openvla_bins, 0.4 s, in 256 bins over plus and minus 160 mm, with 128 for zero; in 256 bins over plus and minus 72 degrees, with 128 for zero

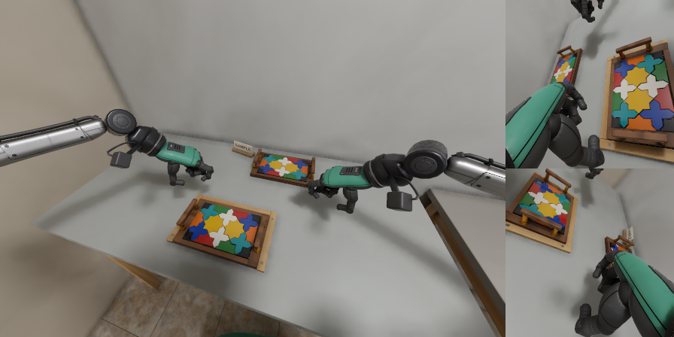R 199 95 453, 0 74 67, -81 -39 43, 29, tips 16 17 107, 16 77 108, 7 44 74, -10 41 63, -21 38 58. L -171 43 490, 2 75 66, -97 17 -17, 28, tips 16 -17 107, 16 -76 107, 7 -44 74, -10 -40 66, -21 -39 59. Base. Head 6 33. Camera 467, -1 -75 -66

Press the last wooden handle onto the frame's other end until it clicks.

175 109 128 127 136 134 77 128 128 128 128 128 128 128 128 128 128 128 129 128 129 129 128 128 128 128 128 128 75 128 128 128 128 128 128 128 128 128 128 128 128 128 128 128 128 128 128 128 128
